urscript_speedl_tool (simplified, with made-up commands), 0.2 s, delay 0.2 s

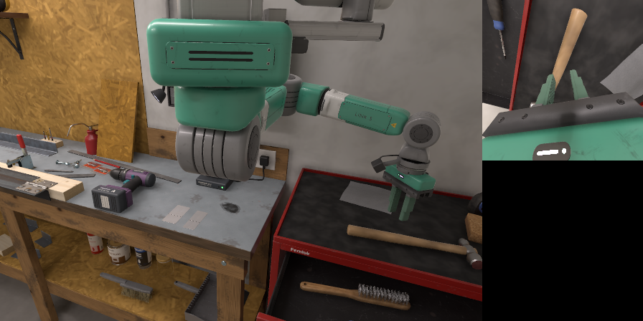R 417 431 650, 0 100 0, -29 0 96, 30. Base. Camera 585, 1 41 91, 100 -2 0

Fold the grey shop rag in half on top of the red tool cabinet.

speedl(in_tool([-0.137, 0.151, 0.025, 0.00, 0.00, -0.66]), a=5)
rq_move(185)
set_base([0.000, 0.000, 0.00])
